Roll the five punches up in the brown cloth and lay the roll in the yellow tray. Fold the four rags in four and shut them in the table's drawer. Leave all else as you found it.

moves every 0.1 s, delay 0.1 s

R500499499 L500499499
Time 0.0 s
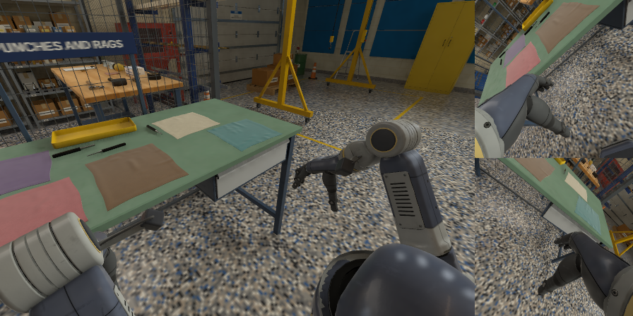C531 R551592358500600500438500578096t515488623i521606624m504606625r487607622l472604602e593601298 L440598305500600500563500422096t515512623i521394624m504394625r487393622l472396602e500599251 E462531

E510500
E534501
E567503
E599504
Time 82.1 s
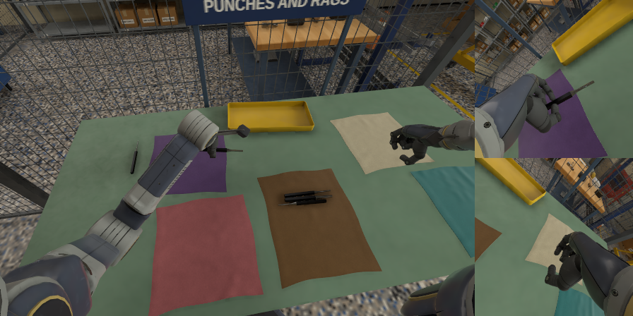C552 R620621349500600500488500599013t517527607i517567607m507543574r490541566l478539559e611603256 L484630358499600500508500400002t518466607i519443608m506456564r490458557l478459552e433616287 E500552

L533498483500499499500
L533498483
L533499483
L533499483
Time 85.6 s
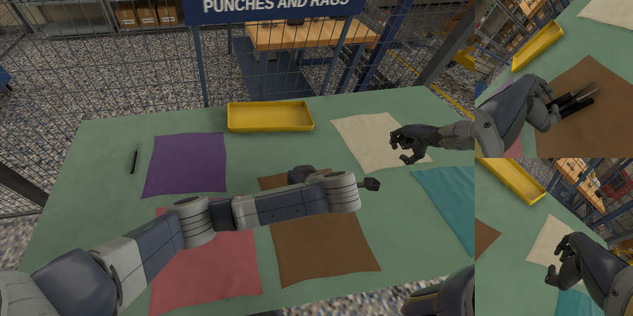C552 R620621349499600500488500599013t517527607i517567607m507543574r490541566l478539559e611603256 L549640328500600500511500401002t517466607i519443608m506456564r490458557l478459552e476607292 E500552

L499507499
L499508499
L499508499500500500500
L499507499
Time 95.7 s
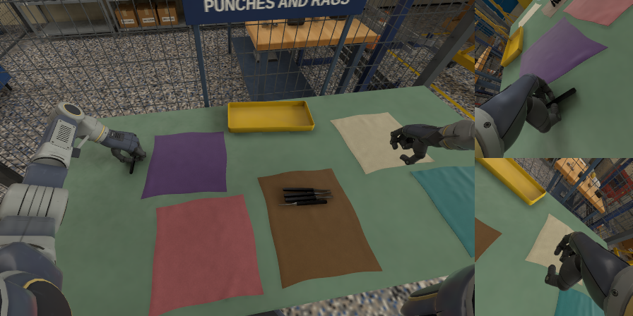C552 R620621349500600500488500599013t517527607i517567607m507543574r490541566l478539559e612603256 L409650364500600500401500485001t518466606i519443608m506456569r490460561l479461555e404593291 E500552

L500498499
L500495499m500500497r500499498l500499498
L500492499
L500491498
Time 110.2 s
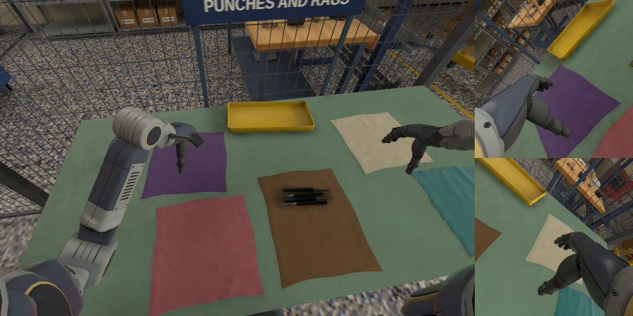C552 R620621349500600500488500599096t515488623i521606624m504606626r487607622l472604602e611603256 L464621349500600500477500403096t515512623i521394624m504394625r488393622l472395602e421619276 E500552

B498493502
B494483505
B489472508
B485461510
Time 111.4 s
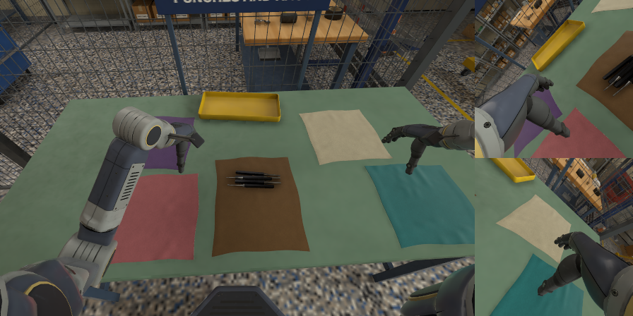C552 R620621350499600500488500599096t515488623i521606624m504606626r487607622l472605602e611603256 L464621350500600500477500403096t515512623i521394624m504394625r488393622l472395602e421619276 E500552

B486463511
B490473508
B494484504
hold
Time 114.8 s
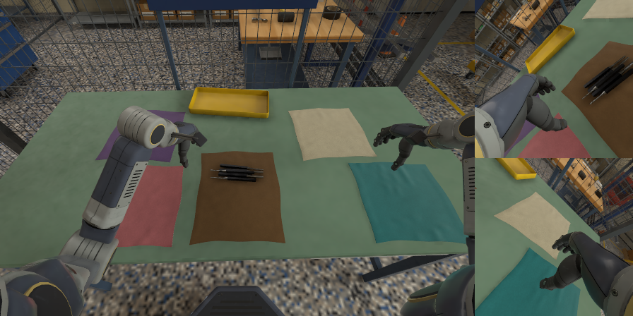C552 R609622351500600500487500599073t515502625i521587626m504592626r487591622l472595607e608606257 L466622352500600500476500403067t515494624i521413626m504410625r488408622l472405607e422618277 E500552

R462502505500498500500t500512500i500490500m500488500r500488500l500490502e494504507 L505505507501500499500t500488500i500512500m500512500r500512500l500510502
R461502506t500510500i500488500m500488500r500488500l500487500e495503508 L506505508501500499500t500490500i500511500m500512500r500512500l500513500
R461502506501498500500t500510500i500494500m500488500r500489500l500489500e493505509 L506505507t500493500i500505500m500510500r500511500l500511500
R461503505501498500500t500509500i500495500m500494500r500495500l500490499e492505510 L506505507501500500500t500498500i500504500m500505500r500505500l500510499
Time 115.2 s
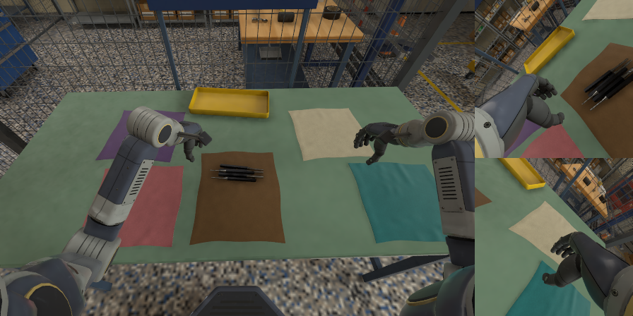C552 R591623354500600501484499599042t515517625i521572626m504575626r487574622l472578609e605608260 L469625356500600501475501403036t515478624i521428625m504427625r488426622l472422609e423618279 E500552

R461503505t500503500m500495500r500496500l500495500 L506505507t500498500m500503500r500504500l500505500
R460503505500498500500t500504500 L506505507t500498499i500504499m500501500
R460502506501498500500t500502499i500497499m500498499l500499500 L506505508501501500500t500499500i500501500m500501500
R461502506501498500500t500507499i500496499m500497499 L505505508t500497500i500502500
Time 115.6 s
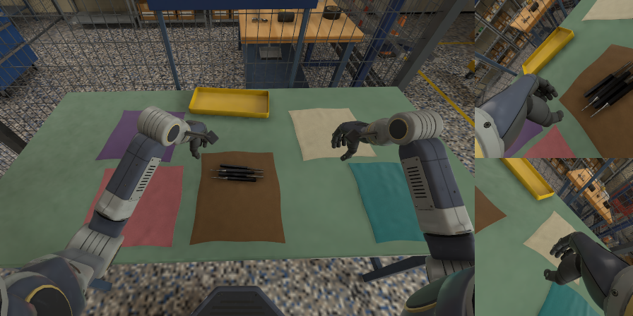C552 R574625357500600501481498598033t515522625i521570626m504570626r487570622l472573609e601610266 L472627360500600502475502403031t515476624i521431625m504430625r488429622l472427609e424617280 E500552

R461502505501498500500t500501500i501500500m500499500e493500515 L505506507501500499500t500501500i500499500
R461502505501498500500 L505507506501500499500t499500500i500499500
R461503505500498500500i500502500m500501500 L505508505t500501500
R461503505500498500500 L505508505501500500500
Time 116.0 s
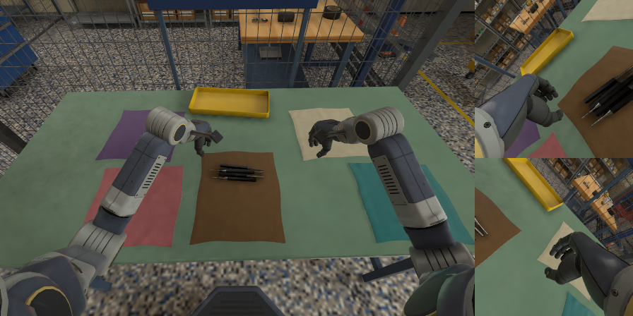C552 R557626360500600502478498598031t515524624i521570625m504569625r487570622l472572609e598610273 L474631363501600503475503403031t515476624i521430625m504430625r488430622l472427609e425617281 E500552

R461503506501498500500 L503510504
R461503506 L502511502
R461503505501498500500e488496519 L501511501
R462504505e488495518 L500511500
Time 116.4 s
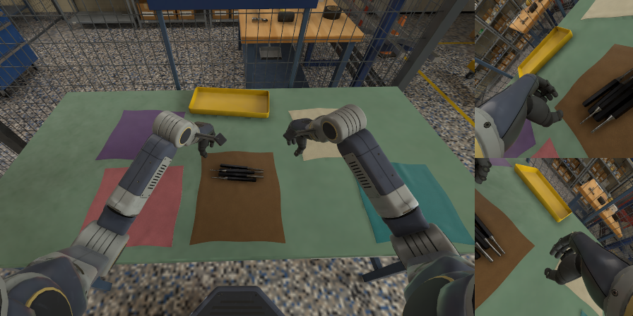C552 R542627362500600502476498597031t515524625i521570625m504570625r487570622l472572609e592609281 L476635364501600503475503403031t515476624i521430625m504430625r488430622l472427609e427618280 E500552

R467512504501499500500e486500513 L500511499
R472519504 L500511499
R481523502500499501500 L500510499
R488524501 L500508499
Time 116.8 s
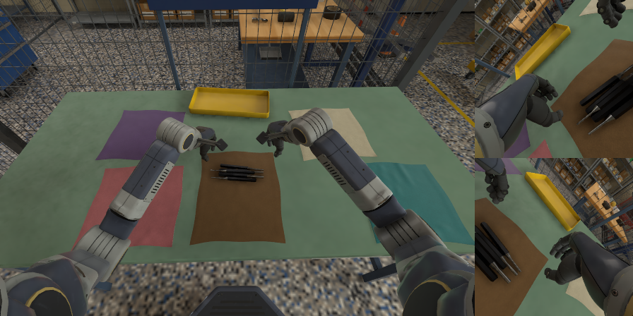C552 R528634365500600503474497597031t515524625i521570625m504570625r487570622l472572609e586611284 L476640365501600503475503403031t515476624i521430625m504430625r488430622l472427609e427620278 E500552

R493522500 L500506499
R495517500 L500505499
R497509500
hold
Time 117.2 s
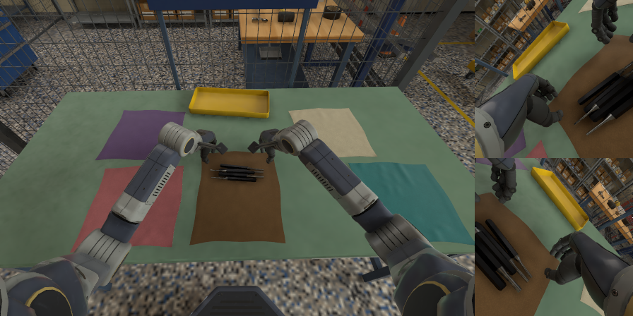C552 R525643365499600503474497596031t515524625i521570625m504570625r487570622l472572609e584613282 L476643365501600503475504403031t515476624i521430625m504430625r488430622l472427609e428620277 E500552

hold
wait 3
L501500499
hold
hold
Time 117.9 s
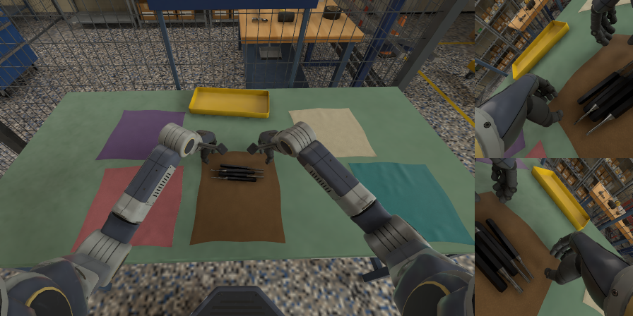C552 R525643365499600503474497596031t515524625i521570625m504570625r487570622l472572609e584613282 L476643365501600503475504403031t515476624i521430625m504430625r488430622l472427609e428620277 E500552

hold
R500501498 L500501498
R500503498 L500502498
R500504498 L500503498
R500504498 L499504498
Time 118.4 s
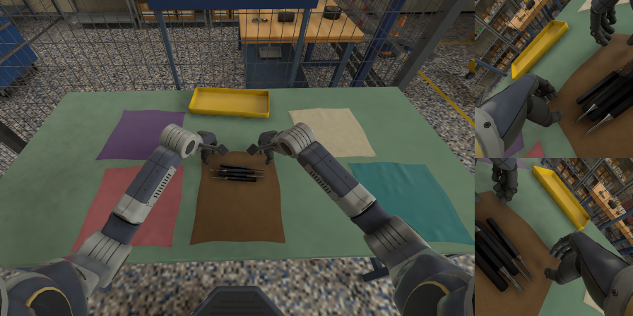C552 R525644365499600503474497596031t515524625i521570625m504570625r487570622l472572609e584614282 L476644364501600503475504403031t515476624i521430625m504430625r488430622l472427609e428621276 E500552

R500504498 L499504498
R500503498 L500503498
R500503498
L500502499
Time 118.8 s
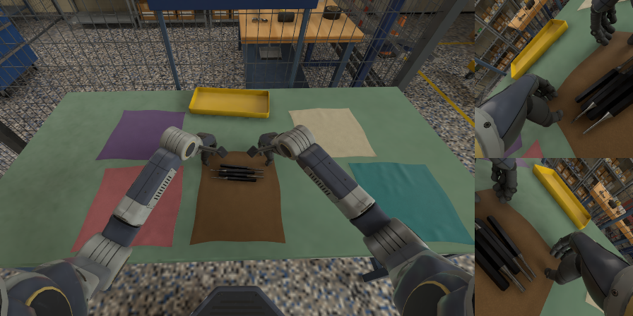C552 R525645365499600503474497596030t515524624i521570625m504570625r487570622l472572609e584614281 L476645364501600504475504403031t515476624i521430625m504430625r488430622l472427609e428621276 E500552

Rt500499500
hold
Rt500503500i500497500m500496500r500496500l500496500 Lt500497500i500504500m500504500r500505500l500504500
Rt500504500i500496500r500495500l500495500 Lt500496500i500505500m500505500l500505500
Ri500496500m500496500r500495500l500495500 Li500505500m500505500r500506500l500505500
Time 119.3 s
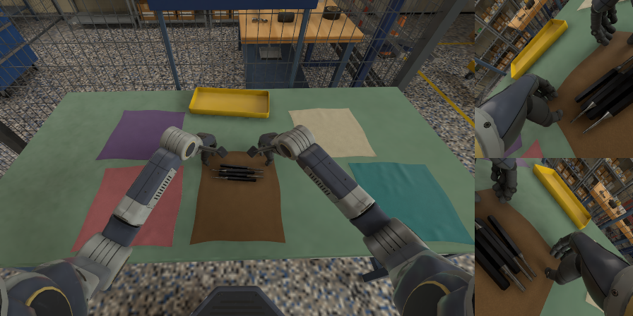C552 R525645365499600503474497596025t515527624i521567625m504566625r487566622l472568609e584614282 L476645364501600503475504403024t515473624i521434625m504434625r488434622l472431609e428621276 E500552

Rt500504500i500496500m500495500r500495500l500495500 Lt500497500i500505500m500505500r500506500l500505500
Ri500496500r500495500l500495500 Lt500497500i500505500m500505500r500506500l500505500
Rt500503500i500496500m500495500r500495500l500495500 Lt500497500i500505500m500505500r500506500l500506500
Rt500503500i500496500m500495500r500495500l500495500 Lt500497500i500505500m500505500r500506500l501506500
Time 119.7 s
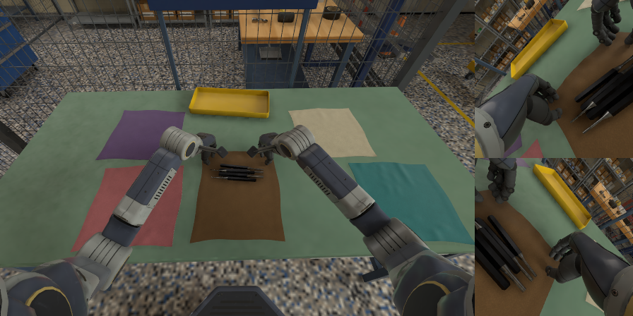C552 R525645365499600503474497596017t515530624i521562625m504561625r487560622l472562609e584614282 L476645364501600503475504403016t515470624i521440625m504440625r488441622l472438609e428621276 E500552

Rt500504500i500496500m500495500r500495500l500495500 Lt500496500i500505500m500505500r500506500l501506500
Ri500496500m500495500r500495500l501495500 Li500505500m500505500r500506500l500506500
Rt500504500i500495500m500495500r500495500l501495500 Lt500496500i500506500m500505500r500506500l500505500
Rt500504500i500495500m500495500r500495500l500495500 Lt500496500i500506500m500505500r500506500l500505500
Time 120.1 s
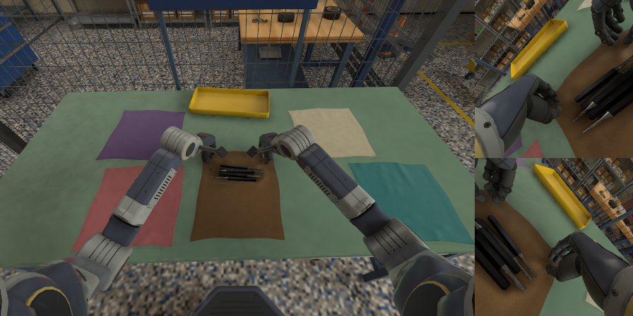C552 R525645365499600503474497596007t515534624i521557625m504555625r487554622l473556609e584614282 L476645364501600503475504403006t515467624i521446626m504446625r488449622l472445609e428621276 E500552

Rt500504500i500495500m500495500r500494500l500495500 Lt500496500i500506499m500505500r500505499l500506500
Rt500504500i500495500m500495500r500494500l500495500 Lt500495500i500507498m500505500l500506500
Rt500504500i500495500m500495500l500495500 Lt500495500m500506500
Rt500505500i500494499m500495500 Lt500494500i500503499r500501500
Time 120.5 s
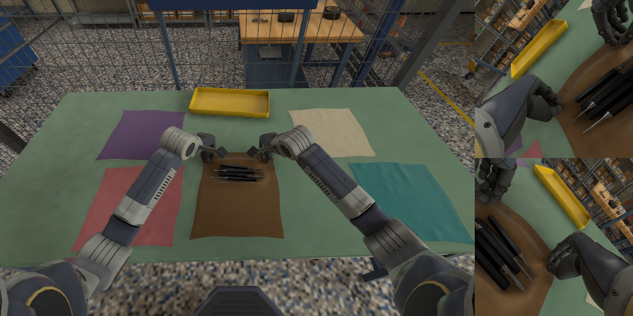C552 R525645365499600503474497596001t515536625i521552626m504551626r487548622l472551609e584614282 L476645364501600504475504403000t516464625i521451625m504450626r488452621l472451610e428621276 E500552

Rt500506500i500494499 Lt500493498m501502499
Rt500509497i500494498m500497498 Lt501480493i499509497m501506497
Rt501522492i499488495m500493496 Lt503470487i498516493m501509495
Rt503532485i498483492m501490494 L500502499t503469485i497518492m501509495
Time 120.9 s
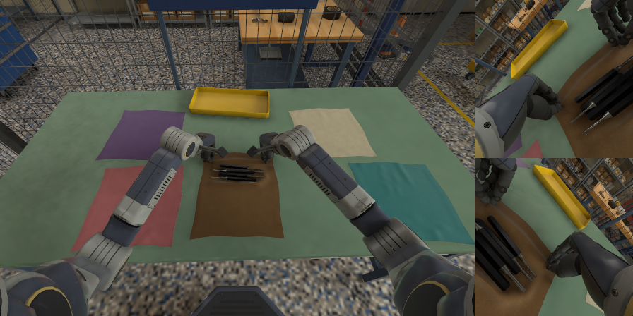C552 R525645365499600503474496596000t516537625i521549625m504548625r487547622l472549609e584614281 L476645364501600504475504403000t516460624i522450625m504453625r488453621l472451609e428621276 E500552

Rt503534484i497482492m501490495 Lt503470485
Li498518491
Lm499509495
Li497516492
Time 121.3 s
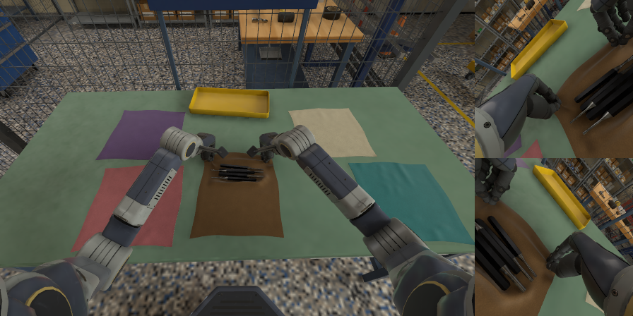C552 R525645365499600503474496596000t516538625i522548625m507547625r487547622l472549609e584614282 L476645364501600504475504403000t515456623i522451625m503453625r488453621l472451609e428621276 E500552

hold
hold
Lt505477488
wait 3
R500501499 L499499499
R500499498 L499496499
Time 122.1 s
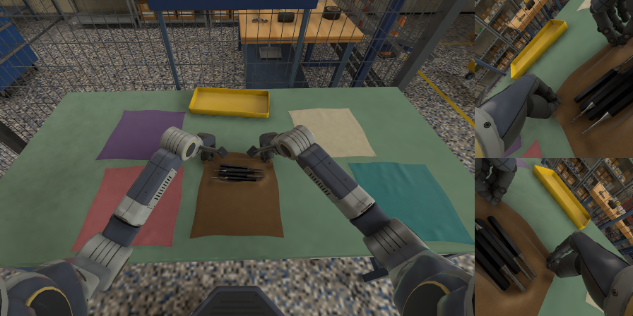C552 R525645365499600503474496596000t516538625i522548625m507547625r487547622l472549609e584614282 L476645364501600504475504403000t514454622i522450625m502454625r488453621l472451609e428621276 E500552

R500496498 L499494498
R501493498e503496503 L500492498
R500491497e503495504 L500491498
R500491497 L500491497
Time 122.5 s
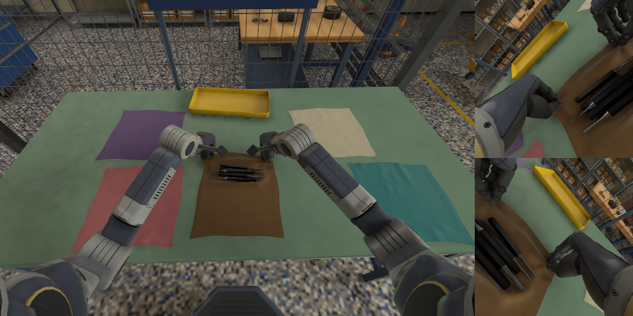C552 R525642364499600503474497596000t516538625i522548625m507547625r487547622l472549609e585613282 L476642363501600503475503403000t514454622i522450625m503454625r488453621l472451609e428621276 E500552

R500492498 L499492498
R500494499 L499494499
R500496499 L500496499
R500498499
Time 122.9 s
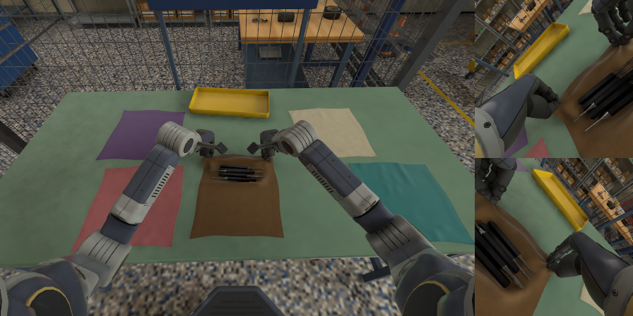C552 R525640363499600503474497596000t516538625i522548625m507547625r487547622l472549609e585613282 L476640363501600503475503403000t514454622i522450625m503454625r488453621l472451609e428620277 E500552

hold
hold
R500497497501500500500 L499497497501500500500
R500495494502500500500 L498495495
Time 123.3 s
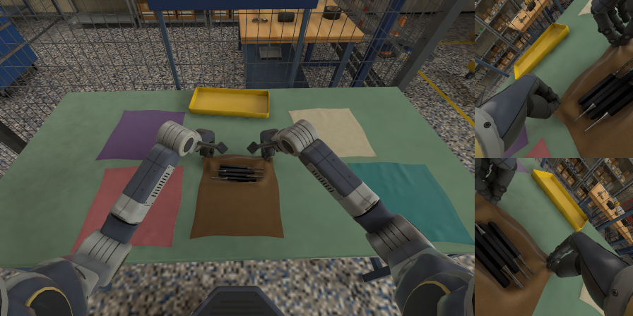C552 R525639363499600503474496596000t516538625i522548625m507547625r487547622l472549609e585613282 L476639363501600504475504403000t514454622i522450625m503454625r488453621l472451609e428621276 E500552

R501492492502500500500 L498493494502500499500
R501491491502500500500 L498491493503500499500e496501496
R501491490502500501500 L497490492
R501492489503500501500 L497491491502500500500
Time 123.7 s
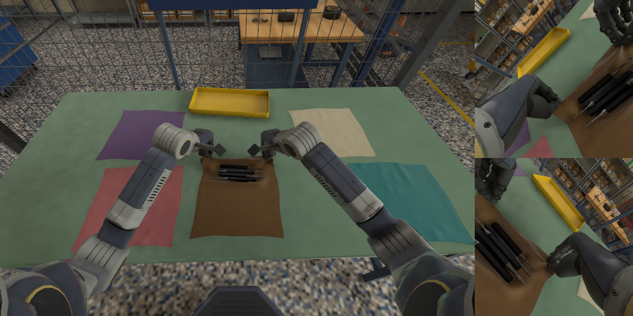C552 R525635359498600507474492596000t516539625i522548625m507547626r487547622l472549609e586614279 L475635360502600507475507404000t514454622i522450625m503454625r488453621l472451609e427621274 E500552

R501493488504500501500 L498493490504500499500
R502495487504500501500 L498495489504500499500
R501497486504500501500 L497497488504500499500
R501497486504500501500 L497498487505500499500
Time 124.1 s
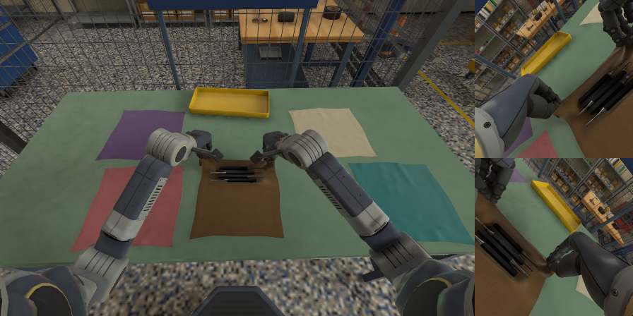C552 R525634355496599513474487596000t516539625i522548625m507547626r487547622l472549609e586618273 L475634356504599513475513404000t514454622i522450625m502454625r488453621l472451609e428624268 E500552

R501498486504500501500e500507483 L497498487505500499500
R501498487504500500500 L498498488504500499500
R501498489504500500500 L498499490503500500500
R501499491503500501500 L498499492503500500500
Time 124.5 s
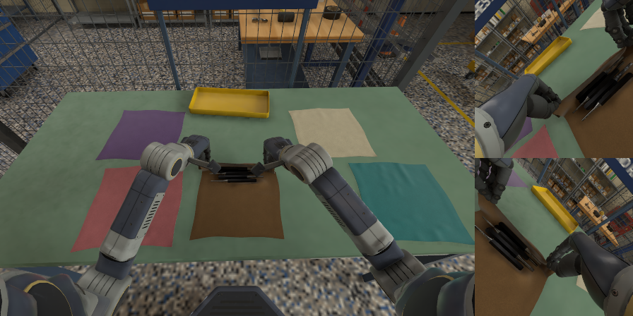C552 R525633350495598519474480595000t516540625i522548625m507547626r487547622l472549609e585622265 L474633351506598519475520405000t514454622i522450626m502454625r488453621l472451609e431628259 E500552

hold
R501499498
L498500500
hold
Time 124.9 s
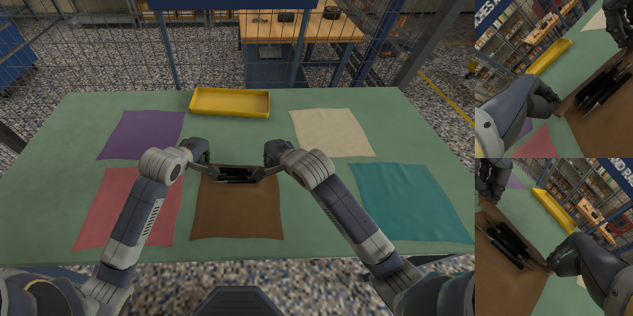C552 R525633349494598520475479594000t516540624i522548625m507548626r487547622l472549609e584622263 L474633351506598520475521406000t514454622i522450626m502454625r488453621l472451609e432629257 E500552

hold
hold
hold
hold
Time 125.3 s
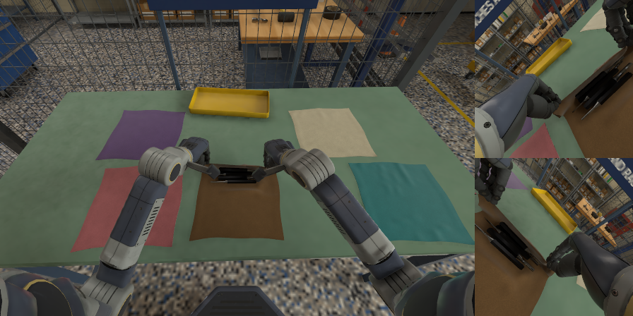C552 R525633349494598520475479594000t516540624i522548625m507548626r487547622l472549609e584623263 L474633351506598520475521406000t514454622i522450626m502454625r488453621l472451609e432629257 E500552

hold
hold
hold
hold
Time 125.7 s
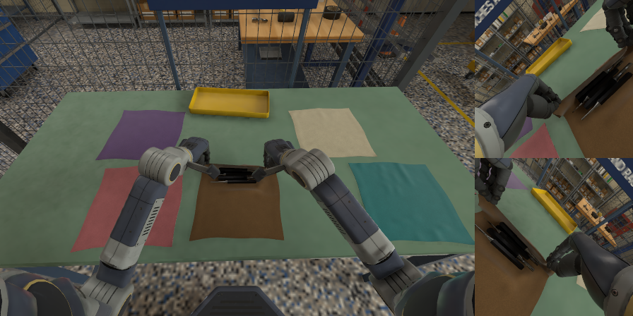C552 R525633349494598520475479594000t516540624i522548625m507548626r487547622l472549609e584622263 L474633351506598520475521406000t514454622i522450626m502454625r488453621l472451609e432629257 E500552

hold
hold
R501501495502500500500 L498500495501500500500
R502502490503500500500 L498501491503500499500
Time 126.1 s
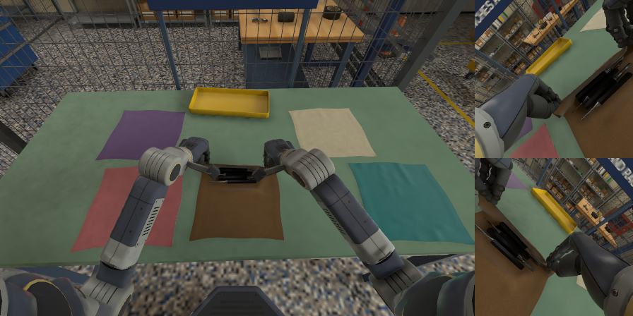C552 R525633348494597522475478594000t516540624i522548625m507548626r487547622l472549609e584623261 L474633349506598521475522406000t514454622i522450626m502454625r488453621l472451609e433629256 E500552

R502502486504500501500 L498502487504500499500
R501501485505500501500 L497502485505499499500
R502502485505500501500e489508470 L497502485506499499500
R501502486505500501500e491505471 L497502486505500499500
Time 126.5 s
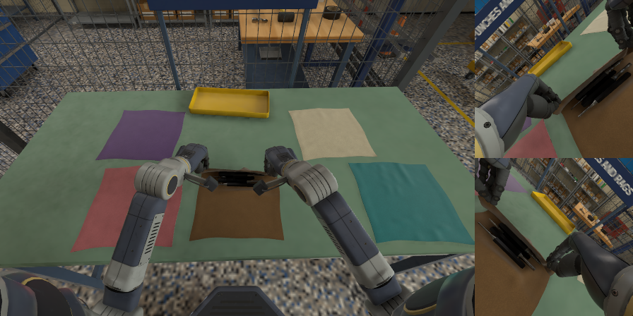C552 R526634343492596528475471593000t516540624i522548625m507548626r487547622l472549609e579627249 L474634345508596528476529407000t514454622i522450626m502454625r488453621l472451609e443632243 E500552

R501501487505500501500e499501474 L498502486505500499500
R501500486505500501500e509496479 L497502486505500500500
R501502487504500501500 L497502487505500500500
R501502489503500500500 L497501490504499500500e528492479
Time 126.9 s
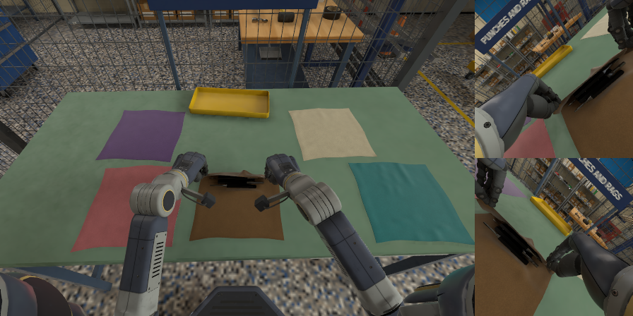C552 R525634338490593535476464590000t516540624i522548625m507548626r487547622l472549609e581626240 L474634340510593535476536410000t514454622i522450626m502454625r488453621l472451609e458630229 E500552

R501502493502500500500 L498501494
hold
hold
hold
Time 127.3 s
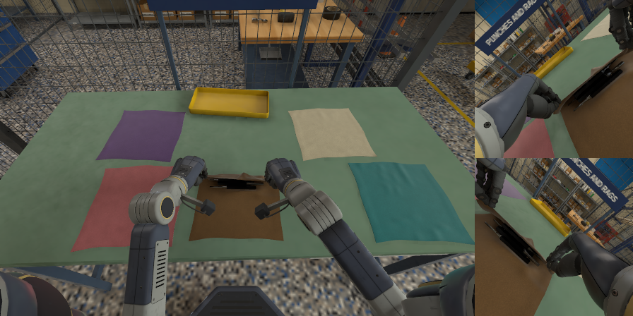C552 R525635337490593537476462589000t516540624i522548625m507548626r487547622l472549609e584625238 L474635338510593536477537410000t514454622i522450626m502454625r488453621l472451609e462629226 E500552

R501502496e508497502 L498501497
R501503493499500499500e513495503 L498503495
R501504492498500499500e513494502 L498504493499500500500
R501505491e513493501 L498504492498500501500
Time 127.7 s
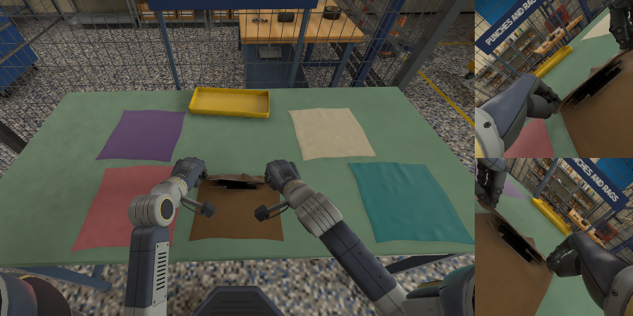C552 R525636335490593535476463590000t516540624i522548625m507548626r487547622l472549609e588623239 L473636337510593536477537410000t514454622i522450626m502454625r488453621l472451609e464628225 E500552

R501506491498500499500e513493501 L498506491498500501500
R501507491498500499500e512493502 L497506492498500501500
R501507492497500499500e511494504 L497506493498500501500
R501508493496499498500e509495506 L498507494497500502500
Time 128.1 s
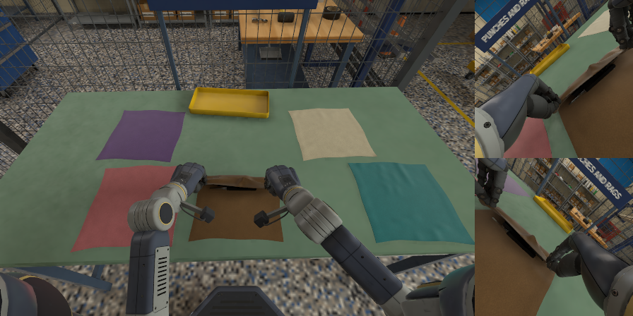C552 R525638331491594533476466591000t516540624i522548625m507548626r487547622l472549609e592621240 L473638333509594532476534409000t514454622i522450626m502454625r488453621l472451609e467626222 E500552

R501508494495500498500e505497505 L498508495496500502500
R501509495495500498500e501499503 L498509496495500501500
R501508496496500499500e500500502 L498507496496499501500
R501507496497500499500 L498506497497499502500
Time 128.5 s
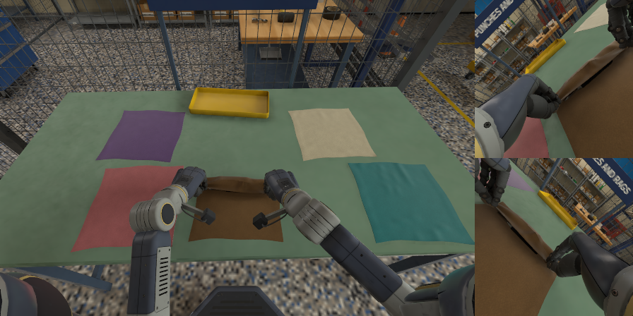C552 R525642329492596527475472593000t516540624i522548625m507548626r487547622l472549609e593621241 L473642332508596527476528407000t514454622i522450625m502454625r488453621l472451609e467627222 E500552

R502505497498500499500
hold
L497501499500500500500
hold
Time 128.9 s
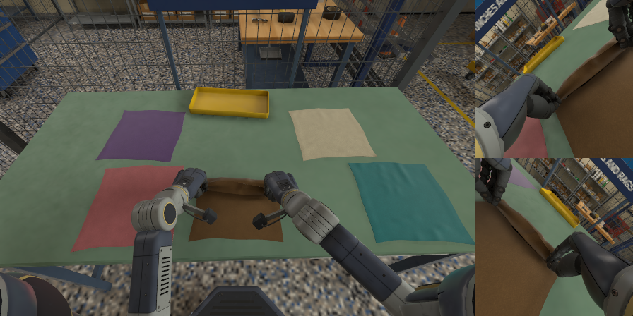C552 R525643329492596525475474593000t516540624i522548625m507548626r487547622l472549609e593620242 L473643331507596525476526407000t514454622i522450625m502454625r488453621l472451609e466627222 E500552

hold
hold
hold
hold
Li497518492
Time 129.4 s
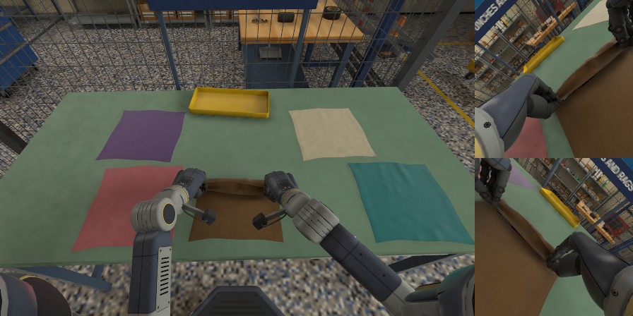C552 R525643329492596525475474593000t516540624i522548625m507548626r487547622l472549609e593620242 L473643331507596525475526407000t514454622i522450626m502454625r488453621l472451609e467627222 E500552

Rt502523490i498490496m498495496r500504500l500504501 Lt503485492i498511495m502503497r500496501l499496500
Rt500505497i499506501m497507499r500510500l499511501 Lt502502499i500496500m501492500r499491501l499490501
Rt499490500i500514501m498513500r500514500l500516500 Lt501516502i500487500m501483500r500484501l499483501
Rt499486500i498514499m498515500r500514500l500513500 Lt500519503i499485500m501486500r501488500l501485500
Rt499485501i498514498m499513500r500510500l501506499 Lt500515503m501488501r501493499l501490499
